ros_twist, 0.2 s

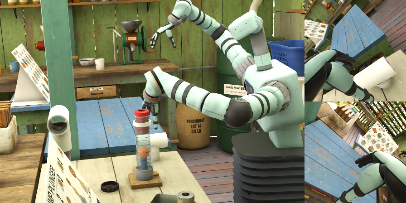R 493 -277 362, 0 0 -100, 100 0 0, 81, tips 13 -10 103, 18 89 104, 3 90 105. L 546 276 148, 0 0 -100, -44 90 0, 76, tips 12 5 105, 18 -83 106, 3 -83 105. Base. Camera 481 1836 601, 3 -97 -23, -100 -3 -4

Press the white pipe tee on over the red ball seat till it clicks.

right_twist: {linear: {x: 0.002, y: -0.001, z: -0.001}, angular: {x: 0.00, y: 0.00, z: 0.00}}
right_gripper: {position: 0.081}
right_thumb: {thumb_x: 0.000, thumb_y: 0.000, thumb_z: 0.000}
right_index: {index_x: 0.000, index_y: 0.000, index_z: 0.000}
right_middle: {middle_x: 0.000, middle_y: 0.000, middle_z: 0.000}
left_twist: {linear: {x: -0.008, y: -0.084, z: -0.068}, angular: {x: -0.01, y: -0.02, z: -0.31}}
left_gripper: {position: 0.075}
left_thumb: {thumb_x: 0.000, thumb_y: 0.000, thumb_z: 0.000}
left_index: {index_x: 0.000, index_y: 0.000, index_z: 0.000}
left_middle: {middle_x: 0.000, middle_y: 0.000, middle_z: 0.000}
cmd_vel: {linear: {x: 0.000, y: 0.000}, angular: {z: 0.00}}
